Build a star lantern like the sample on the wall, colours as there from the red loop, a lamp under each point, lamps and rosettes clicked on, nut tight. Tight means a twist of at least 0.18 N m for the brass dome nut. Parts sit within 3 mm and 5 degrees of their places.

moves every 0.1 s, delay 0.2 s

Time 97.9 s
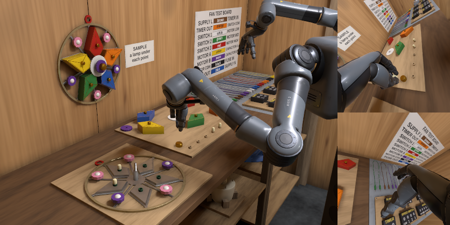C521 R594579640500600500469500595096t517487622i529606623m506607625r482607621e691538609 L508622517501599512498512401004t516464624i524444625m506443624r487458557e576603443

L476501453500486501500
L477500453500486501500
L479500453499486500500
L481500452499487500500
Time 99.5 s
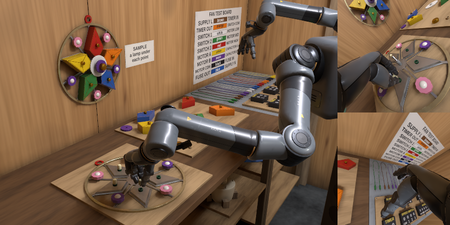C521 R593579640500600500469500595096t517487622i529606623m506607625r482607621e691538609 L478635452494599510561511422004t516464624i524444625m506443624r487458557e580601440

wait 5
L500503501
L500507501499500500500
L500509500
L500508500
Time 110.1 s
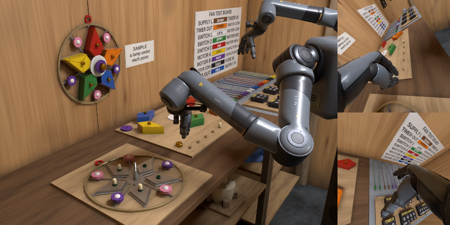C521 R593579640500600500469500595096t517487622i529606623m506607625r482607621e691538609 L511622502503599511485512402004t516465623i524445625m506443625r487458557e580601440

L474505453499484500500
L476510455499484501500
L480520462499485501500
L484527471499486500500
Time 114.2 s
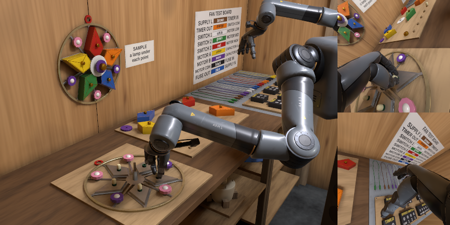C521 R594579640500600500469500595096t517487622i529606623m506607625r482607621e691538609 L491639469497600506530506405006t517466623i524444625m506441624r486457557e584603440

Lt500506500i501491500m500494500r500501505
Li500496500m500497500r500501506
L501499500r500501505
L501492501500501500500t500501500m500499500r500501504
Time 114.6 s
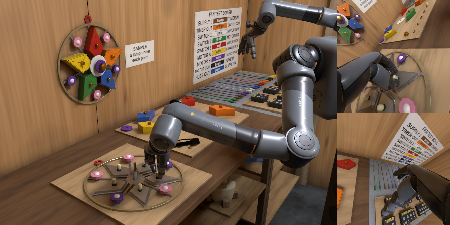C521 R594579640500600500469500595096t517487622i529606623m506607625r482607621e691538609 L491638469497600506530506405022t516472623i525434625m506434624r487459561e584603440

L502481503500503500500
L507472511500507500500i500499500r500500501
L513468522501512500500
L518472532501515500500
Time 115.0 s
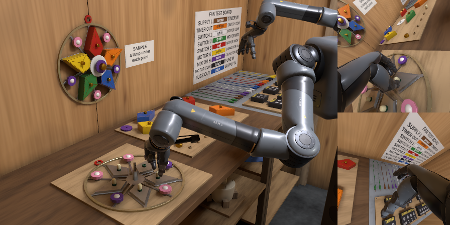C521 R593579640500600500469500595096t517487622i529606623m506607625r482607621e691538609 L491634470497600506529507404023t516473623i525434625m506433624r487460566e583602439

L523482540501516500500
L525492544501516499500
L525497546501516499500
L525499546501516499500
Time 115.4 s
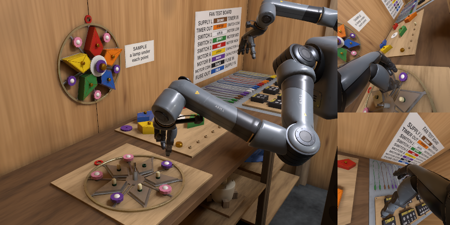C521 R594579640500600500469500595096t517487622i529606623m506607625r482607621e691538609 L499623482498600507509507401024t516473623i525433625m506433624r487460566e583600438

L526500546501516500500
L526500546501516500500e491501503
L526499546501517499500
L525499545501516499500
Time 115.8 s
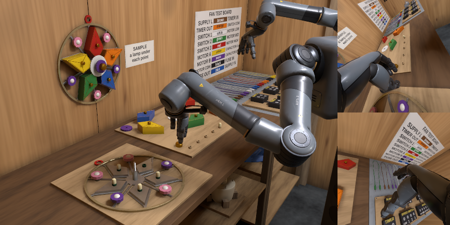C521 R593579640500600500469500595096t517487622i529606623m506607625r482607621e691538609 L511623502500600508485508402024t516473623i525433625m506433624r487460566e581602440

L525500545501516499500
L525500545501516499500
L526499546501516500500
L526499546501516500500
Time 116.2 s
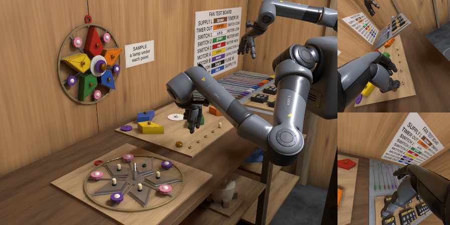C521 R594579640500600500469500595096t517487622i529606623m506607625r482607621e691538609 L523623521504600508461509408024t516473623i525433625m506433624r487460566e574602443

L525499545500516499500
L525500545500516499500
L526500546501516499500
L526500546501516500500
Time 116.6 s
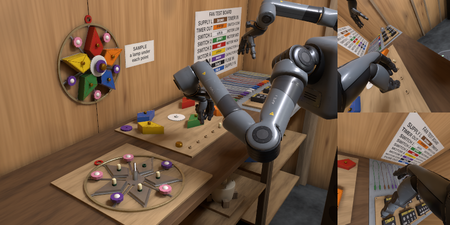C521 R594579640500600500469500595096t517487622i529606623m506607625r482607621e691538609 L536623541506600507440509421024t516473623i525433625m506433624r487460566e562603450

L525502545501515500500
L524507542501515499500
L521513538501514499500
L515516527501510499500
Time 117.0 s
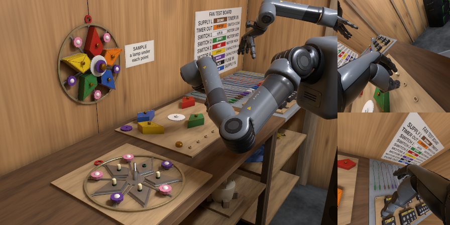C521 R594579640500600500469500595096t517487622i529606623m506607625r482607621e691538609 L548623560508600505422510438024t516473623i525433625m506433624r487460566e547603465

L508516514501505499500
L503511505501502500500
L501505501
L500501500501500500500
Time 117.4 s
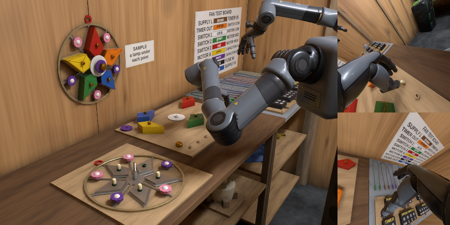C521 R594579640500600500469500595096t517487622i529606623m506607625r482607621e691538609 L555630572511599503414511450024t516473623i525433625m506433624r487460566e541604476

hold
hold
hold
hold
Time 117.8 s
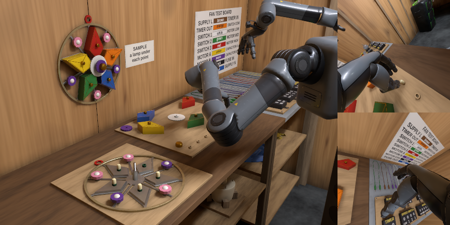C521 R593579640500600500469500595096t517487622i529606623m506607625r482607621e691538609 L555631572510599504414511451024t516473623i525433625m506433624r487460566e542605476

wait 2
L500505500
L500511500
L500517500
L500519501
L500517500
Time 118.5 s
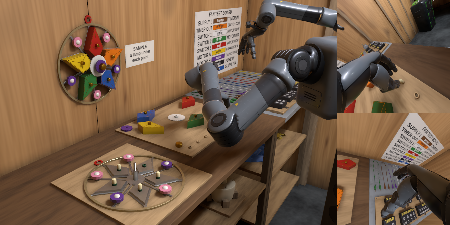C521 R594579640500600500469500595096t517487622i529606623m506607625r482607621e691538609 L555633572510599505414511451024t516473623i525433625m506433624r487460566e542605476

L500513500t500498500i500503500m500502500
L500509500t500496500i499505500m500504500
L500504500i499505500m500504500
Lt500496500i499506500m500504500
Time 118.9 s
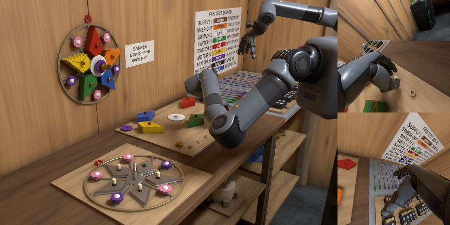C521 R593579640500600500469500595096t517487622i529606623m506607625r482607621e691538609 L555641572511599505414512451023t516473623i525433625m506433624r487460566e544607476

Lt500497500i499506499m500504500
Lt500497500i499506499m500504500
Lt500497500i500505500m500504500
Lt500497500m500504500
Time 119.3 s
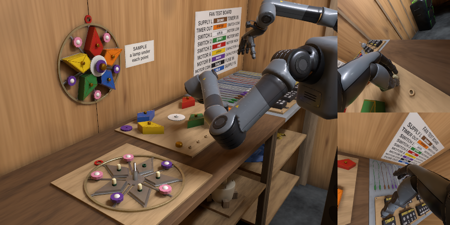C521 R594579640500600500469500595096t517487622i529606623m506607625r482607621e691538609 L555642572511599505414511451012t517468623i525441625m506438624r487460566e544607476

Lt500496500i500499500m500505500
Lt500501500m500505500
Lt501497499i500503499m500501499
Lt501493498i500506499m500502498r500500498
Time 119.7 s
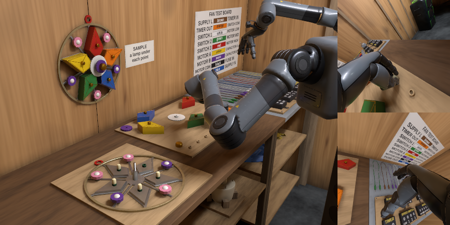C521 R594579640500600500469500595096t517487622i529606623m506607625r482607621e691538609 L555642572511599505414511451007t516466624i524444625m506443625r487460566e544607476

Lt500495499i500504500m500500499r500500497
L500498500t500495498i500503499m500501499
L500488500t500495499r500500497
L499477498t501495499r500500497
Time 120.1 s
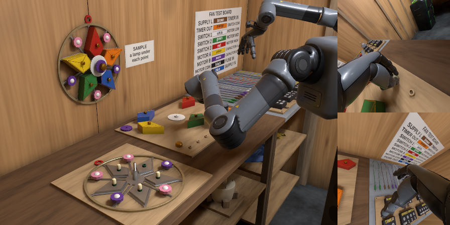C521 R594579640500600500469500595096t517487622i529606623m506607625r482607621e691538609 L555642572510599505414511451005t517466623i524444625m506443624r487460565e544607476

L494467492500497500500
L488461485500492500500r500499498
L480468474500489500500i500504499m500502499r500499498
L473478465500487500500t501494498r500499498
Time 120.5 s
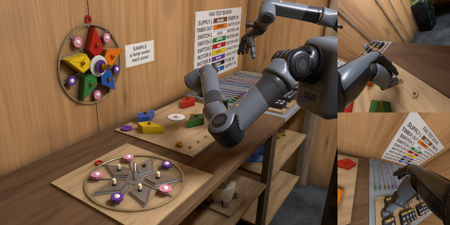C521 R594579640500600500469500595096t517487622i529606623m506607625r482607621e691538609 L554633571510599505415511449005t516466623i524444625m506443624r487460561e543605475

L468489460499485499500t501493498i500505499m500503499r500499498
L466496459499485499500r500499498
L466500458500485500500t501493498r500499498
L467501458500485500500
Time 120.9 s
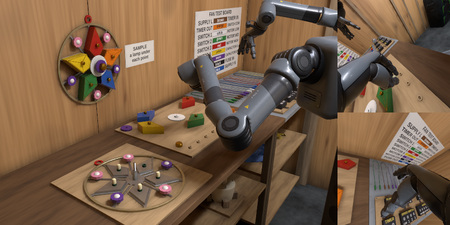C521 R594579640500600500469500595096t517487622i529606623m506607625r482607621e691538609 L542622558509599507426511434005t516465623i524444625m506443624r487458559e548602463

L466501458499485500500
L466501458499485500500
L467501459499486500500
L467501459499486500500
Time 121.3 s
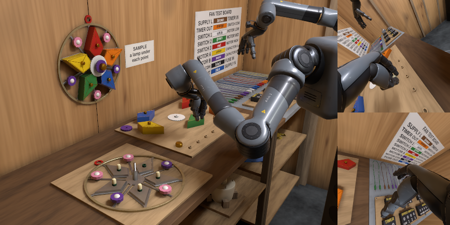C521 R594579640500600500469500595096t517487622i529606623m506607625r482607621e691538609 L527622541507599509443512419005t516465623i524445625m506443624r486457557e558602452

L466500459499485500500
L467500458500485500500
L467501459500485500500
L467501460499485501500
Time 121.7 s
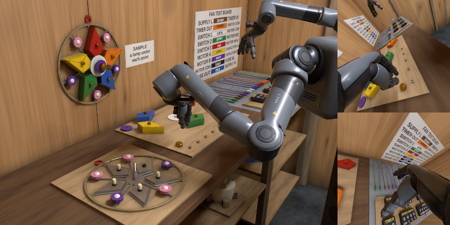C521 R594579640500600500469500595096t517487622i529606623m506607625r482607621e691538609 L513622525506599510459511409005t516465623i524445625m506443624r486457557e564602447

L467501460499485501500
L468501460500486500500
L468505460500486500500
L468511461499486500500
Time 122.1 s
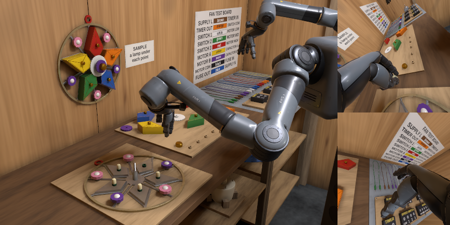C521 R594579640500600500469500595096t517487622i529606623m506607625r482607621e691538609 L496622506503599511484511402005t516465623i524445625m506443624r486457557e566600445

L473520468499486501500
L479527475499487501500
L489526486499491501500i500506498
L496519496
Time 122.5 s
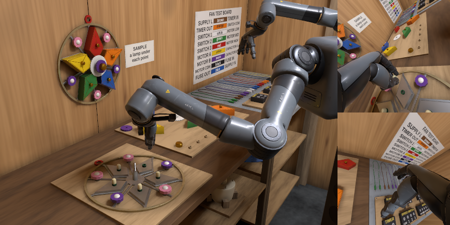C521 R593579640500600500469500595096t517487622i529606623m506607625r482607621e691538609 L482627490500599512505511401005t516465623i524445625m506443624r486457557e564599445

L499510500500499500500
L500503500500499500500
hold
hold
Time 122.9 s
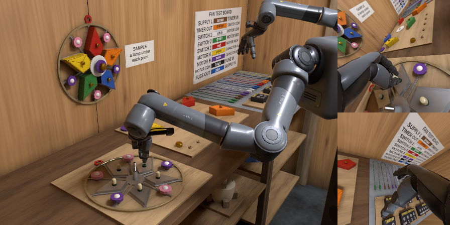C521 R594579640500600500469500595096t517487622i529606623m506607625r482607621e691538609 L478635486499599511513511401005t516465623i524445625m506443624r486457557e565601447

hold
hold
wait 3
L499503501499500497500
L499507502498500494500
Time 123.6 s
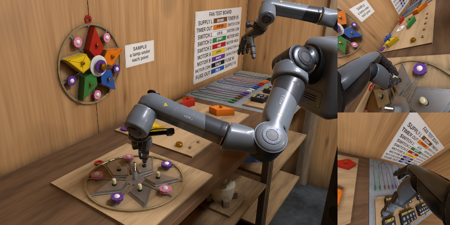C521 R593579640500600500469500595096t517487622i529606623m506607625r482607621e691538609 L478635486499599511513511402005t516465623i524445625m506443624r486457557e565602446

L499508502499500495500
L499507501
L500504500500500499500
hold
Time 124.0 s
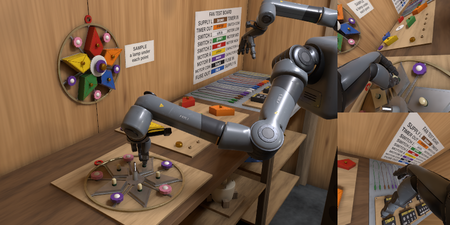C521 R593579640500600500469500595096t517487622i529606623m506607625r482607621e691538609 L478637487505599509514508401005t516465623i524445625m506443624r486457557e563601447

hold
hold
L500503500t502485495i499510496m500506498r500500501
L500505500t504473489i499516493m500511495
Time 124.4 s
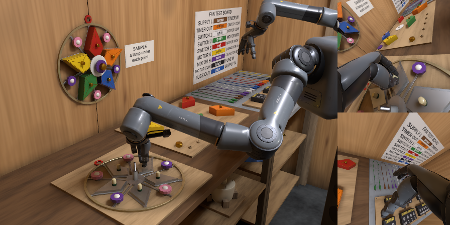C521 R594579640500600500469500595096t517487622i529606623m506607625r482607621e691538609 L478639487506599509514508401005t516465623i524445625m506443624r486457557e562601448

L500507500t505467484i498519491m500514493
L500510500t505467484r500500499
L500511500i498519491m500515492
L499511500
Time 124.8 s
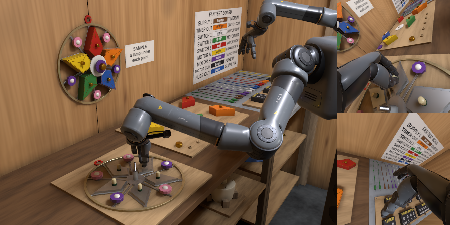C521 R594579640500600500469500595096t517487622i529606623m506607625r482607621e691538609 L478639487505599509514508401002t516464623i524447624m506444624r486457558e562601448

L499512500i499517492
hold
hold
L499506500
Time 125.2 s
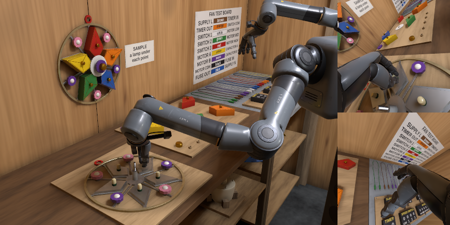C521 R594579640500600500469500595096t517487622i529606623m506607625r482607621e691538609 L478639487505599509514509401001t516463623i524447624m506444624r486457557e562601448

L499501500t504475489i499513494m500512494
L499499501t501491497i500505498m500504498
L500498501t500501500i500499500m500499500
L500498500t500501500i500499500m500499500
L500497500t500501500i500499500m500498500
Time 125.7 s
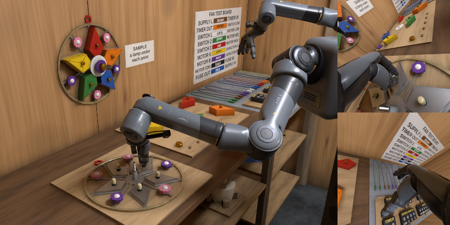C521 R593579640500600500469500595096t517487622i529606623m506607625r482607621e691538609 L478639487506599509514508401003t516464623i524446625m506444624r486457557e562601448

L500494500t500501500i500498500m500498500
L500489500t500505500i501493500m500495500r500501502
L501484500t501508500i501489500m500493500r500501505
L501480500t501505500i501492500m500494500r500501505
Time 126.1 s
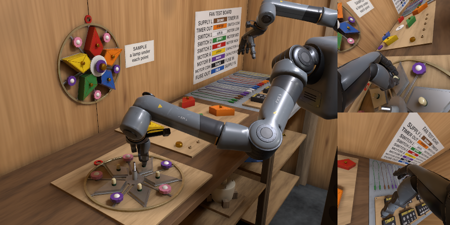C521 R594579640500600500469500595096t517487622i529606623m506607625r482607621e691538609 L478637487506599509514508401008t516467623i524444625m506441624r486457557e562601448

L500480500r500501506
L500485500i500499500r500501505
L500492500r500501504
hold
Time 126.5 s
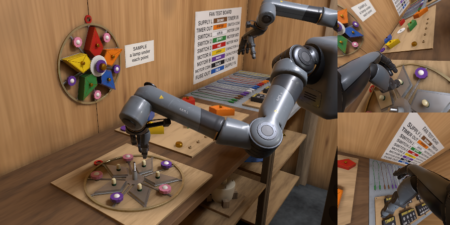C521 R594579640500600500469500595096t517487622i529606623m506607625r482607621e691538609 L478629487506599509514508401022t517473623i525434625m506434624r487459563e562599447

Lr500500501
hold
Li500499500
Lt500504501i501494501m500503498
Lt500516503i502481503m500515486
Lt500530501i503473501m500522468
Lt500534498i503469498m500517458
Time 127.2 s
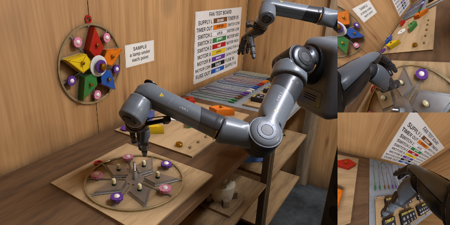C521 R594579640500600500469500595096t517487622i529606623m506607625r482607621e691538609 L478628487506599509514508401023t517473623i525432625m506435624r487460566e561598446

Lt500525496i502479496m500507470
hold
Lm500500495
Lm500499496
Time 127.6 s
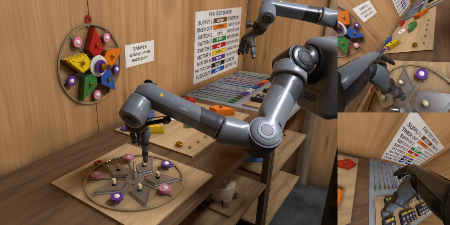C521 R593579640500600500469500595096t517487622i529606623m506607625r482607621e691538609 L478628487506599509514508401059t517505624i528401625m506457585r487460566e561598446

hold
hold
L502493508500499500500
L504486518500497500500
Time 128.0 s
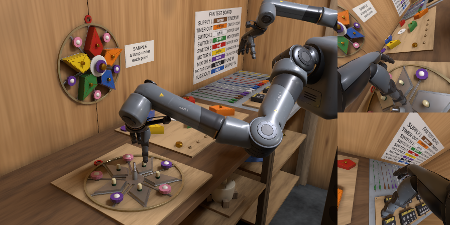C521 R593579640500600500469500595096t517487622i529606623m506607625r482607621e691538609 L478628487506599509514508401071t517513622i529395624m506456575r487460566e561598446

L508487532499492500500
L511491543499487501500e512507498
L512494550499485501500
L513498551500485500500t500491502i499508502
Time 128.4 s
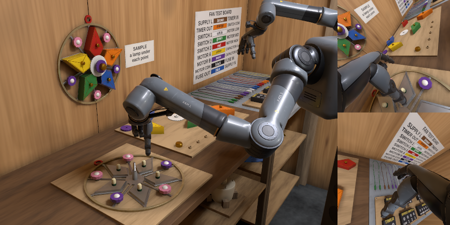C521 R593579640500600500469500595096t517487622i529606623m506607625r482607621e691538609 L480624495505599509520507402071t517513622i529395624m506456575r487460566e563599446

L513499553500485500500t500486502i499513502
L513499553500485501500t500484498i498515498
L513499553499485501500t500488494i499511495
L513499552499485500500t500489488i499510489
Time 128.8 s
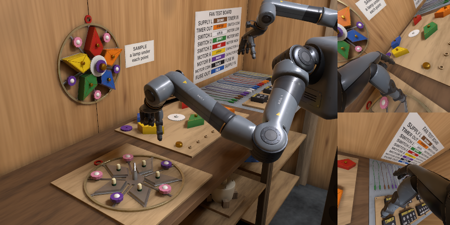C521 R594579640500600500469500595096t517487622i529606623m506607625r482607621e691538609 L486623517503600508541506409059t517505624i528403625m506456575r487460566e566603447

L513499552500485500500t500488486i499511486
L512500552500485500500t500489490i499511489
L512500552499485501500t500490495i499510495
L513499552499484501500t500492499i499510499
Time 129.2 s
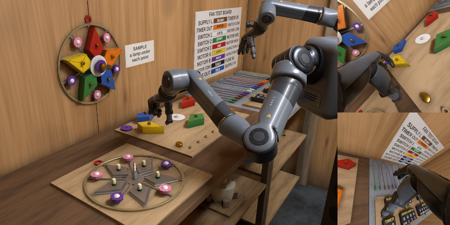C521 R594579640500600500469500595096t517487622i529606623m506607625r482607621e691538609 L493623539501600507561505421033t517488612i527420614m506456575r487460566e562606453

L513499552500484500500t500496500i499505500
L513499553500485500500i499504500
L513500553499485500500
L513499552499485500500t500498500
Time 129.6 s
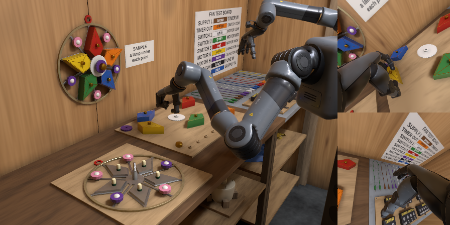C521 R594579640500600500469500595096t517487622i529606623m506607625r482607621e691538609 L499623562499600505578504437017t517477608i526432609m506456575r487460566e552610467

L513499552500485499500t500497500
L513499552500485499500t501499499i500502499
L513500553500485499500t501495498i500506498m500500497r500500498
L513500552499486500500t500500499i500501500m500500499r500500501
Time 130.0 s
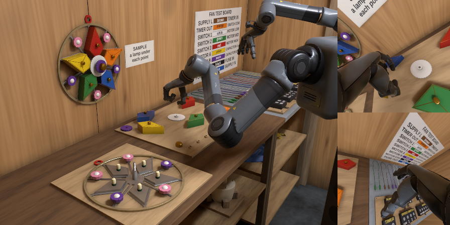C521 R593579640500600500469500595096t517487622i529606623m506607625r482607621e691538609 L505623584498600503590503457014t517475608i526434609m506456575r487460566e544612490

L513500553499486500500t500496499i500503499m500500499r500500499
L514499553500485499500t499501501i500497501m500500502r500500501
L514499552500485499500i500497501
L514500551500486500500
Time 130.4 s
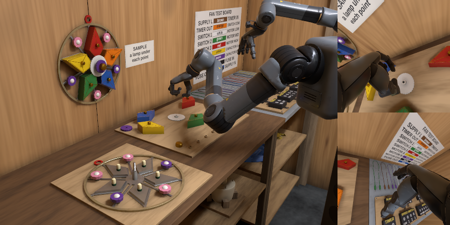C521 R593579640500600500469500595096t517487622i529606623m506607625r482607621e691538609 L511623604498600502597502475010t518473607i525437608m506456573r487460566e544611518

L513503552500486500500
L513507550500485499500
L512515545500486499500
L509522536500488499500
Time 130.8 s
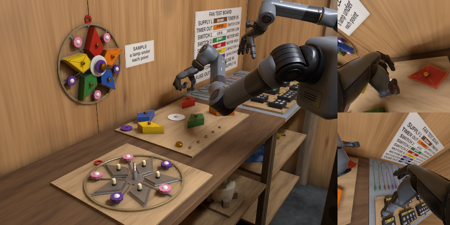C521 R594579640500600500469500595096t517487622i529606623m506607625r482607621e691538609 L518623629499600500600501501012t517474607i526434609m506456575r487460566e552604544

L505522522500492500500
L502519509501496500500
L500512502
hold
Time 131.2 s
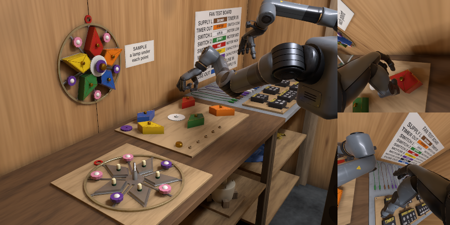C521 R594579640500600500469500595096t517487622i529606623m506607625r482607621e691538609 L522631645500600499598500519012t517474607i526434609m506456575r487460566e564593561

hold
hold
hold
L500500499
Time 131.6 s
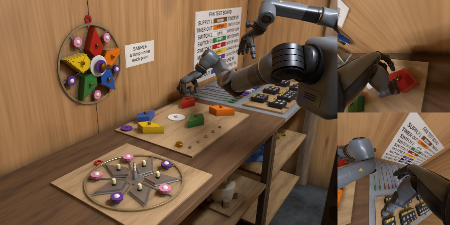C521 R593579640500600500469500595096t517487622i529606623m506607625r482607621e691538609 L522634645500600500598500520012t517474607i526434609m506456575r487460566e565593562

hold
hold
hold
L500506499
